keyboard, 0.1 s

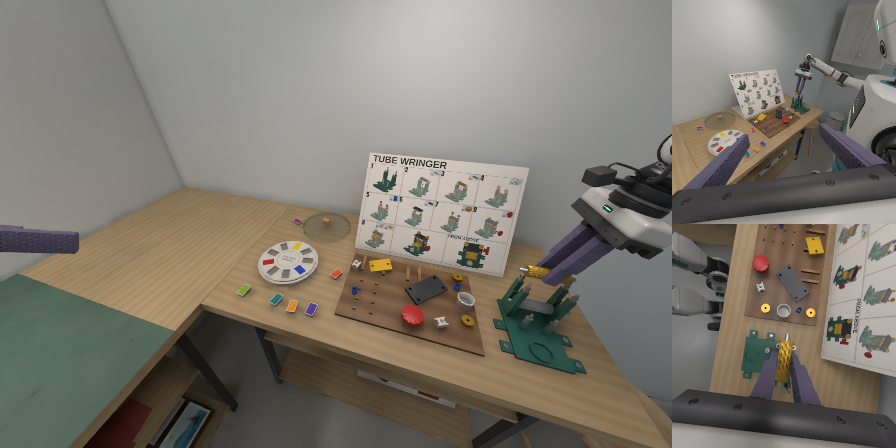R 427 343 308, -21 98 6, 30 1 95, 23. L -278 147 134, 86 38 35, 45 -25 -85, 128. Base. Camera 489, 0 58 81, 100 0 0

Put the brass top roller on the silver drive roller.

R> d5 f6 s1 x23
